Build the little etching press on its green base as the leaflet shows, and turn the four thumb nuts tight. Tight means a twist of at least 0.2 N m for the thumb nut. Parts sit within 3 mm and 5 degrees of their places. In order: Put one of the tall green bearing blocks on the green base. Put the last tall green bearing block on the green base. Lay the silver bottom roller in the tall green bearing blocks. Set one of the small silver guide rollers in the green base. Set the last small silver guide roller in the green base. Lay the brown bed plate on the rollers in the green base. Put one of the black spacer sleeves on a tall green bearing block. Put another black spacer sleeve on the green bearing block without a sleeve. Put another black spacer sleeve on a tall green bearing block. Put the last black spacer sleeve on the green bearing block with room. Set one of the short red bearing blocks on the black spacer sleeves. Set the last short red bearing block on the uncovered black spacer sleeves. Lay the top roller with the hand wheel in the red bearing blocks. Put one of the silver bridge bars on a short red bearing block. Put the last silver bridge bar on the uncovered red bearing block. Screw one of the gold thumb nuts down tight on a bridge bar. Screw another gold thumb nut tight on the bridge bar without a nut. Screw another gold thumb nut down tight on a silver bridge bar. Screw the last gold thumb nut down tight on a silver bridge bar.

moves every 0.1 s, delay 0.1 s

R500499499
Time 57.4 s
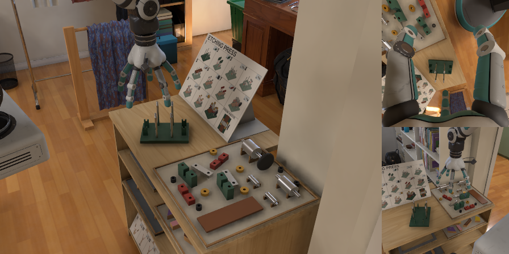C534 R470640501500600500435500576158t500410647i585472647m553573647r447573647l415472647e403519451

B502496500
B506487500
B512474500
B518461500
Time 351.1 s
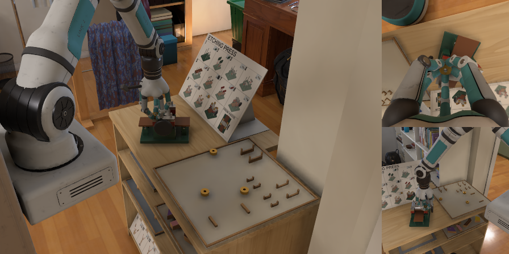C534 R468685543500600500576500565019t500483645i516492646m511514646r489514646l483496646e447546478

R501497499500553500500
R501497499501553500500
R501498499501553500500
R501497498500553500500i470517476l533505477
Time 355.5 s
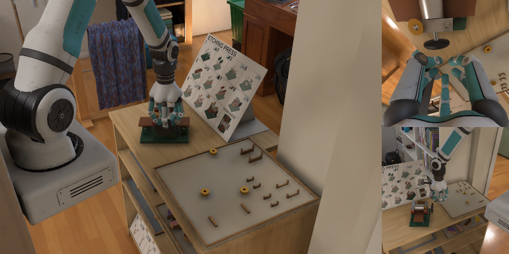C534 R483680519500600500567500425032t500476646i522494647m513519647r485520647l477492647e454535464

R521505464500456500500
R521505464500456500500
R520506464499456500500
R520506464499456499500
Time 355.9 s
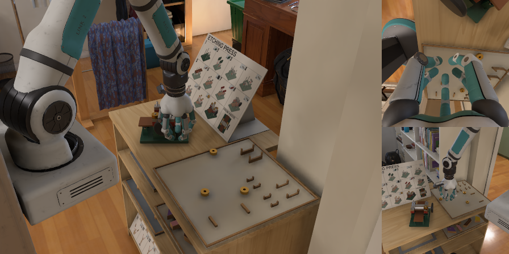C534 R491683504500600501598500481032t500476646i522493647m514519647r486520647l477492647e460534458

R520505464500456499500
R520505464500457500500
R520505465500458500500
R520506465500458500500
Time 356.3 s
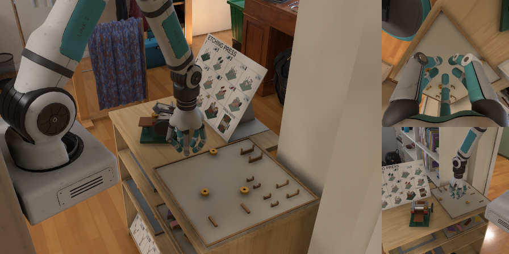C534 R500685489500600500590500543032t500476646i522493647m514519647r486520647l477492647e466534452

R520508464500458499500
R519511464499460499500
R518516468499470500500
R515520474500481500500
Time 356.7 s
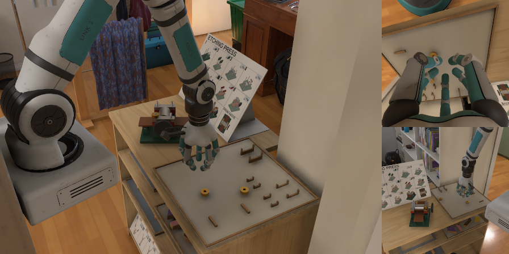C534 R508690474500600500551500586032t500476646i522493647m514519647r486520647l477492647e474536447

R509522485500491499500
R502520494
R499512499
hold
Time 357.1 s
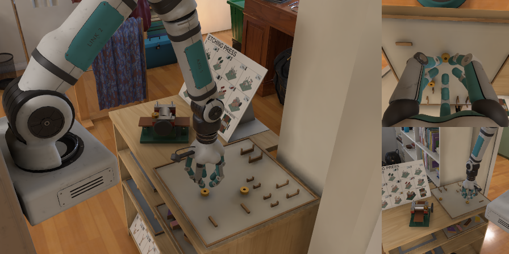C534 R512699469500600500541500591032t500476646i522493647m514519647r486520647l477492647e480542448

R500499499500499500500
hold
R500499499500500500500
hold
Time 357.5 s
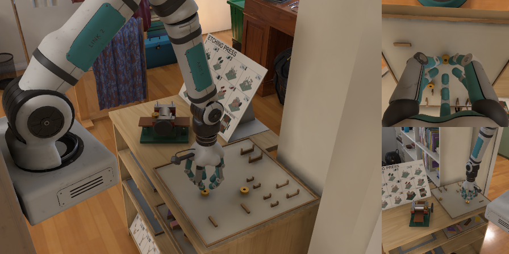C534 R512699469500600500540500592032t500476646i522493647m514519647r486520647l477492647e480542448

hold
R499503499t500499500i501499500m501501500r500501500l499500500
R499508499
R500515499i501499500
R500519500
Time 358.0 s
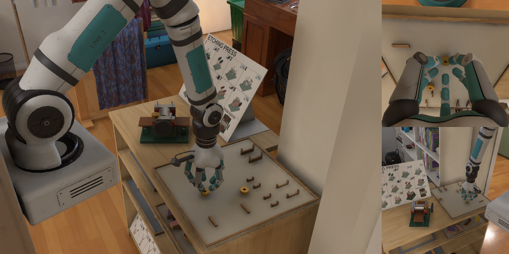C534 R512702469500600500540500591034t500475646i523492647m514520647r486520647l477492647e482544449

R499518499
R499514499
R500507499
hold
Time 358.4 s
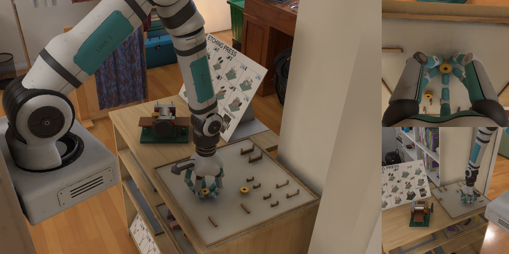C534 R512709469500600500540500591034t500475646i523492647m515520647r486520647l477492647e485549451

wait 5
Rt500503500i496501500m498497500r502497500l503501500
Rt500504500i495502500m497496500r503495500l505502500
Rt500504500i495502500m497496500
Rt500504500i495502500m497495500r503495500l505502500
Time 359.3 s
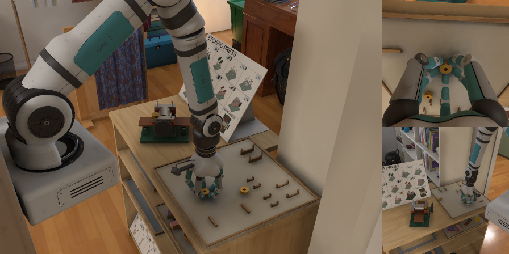C534 R512709469500600500540500591028t500478646i520493647m513518647r487518647l479493647e485549452

Rt500504501i497501500m497495500r503495500l505502500
Rt500504500i499500499m498497500r501499499l505501500
Rt500502499i494502497m497496498r503496497l504501498
Rt500507495i487504493m493490493r508490493l510503493
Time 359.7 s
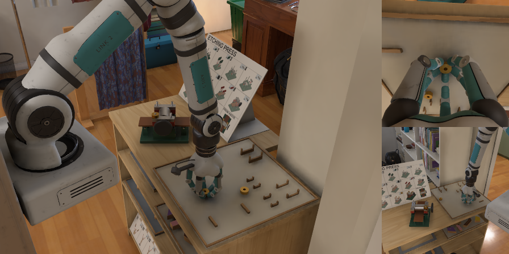C534 R512708469500600500540500591023t500481648i519493647m511516648r488516648l482494648e485549452

Rt500509494i484505492m491488491r510487492l513504492
Ri486505493
R500496499t500508496i487506493m492489493r509489493
R500490499
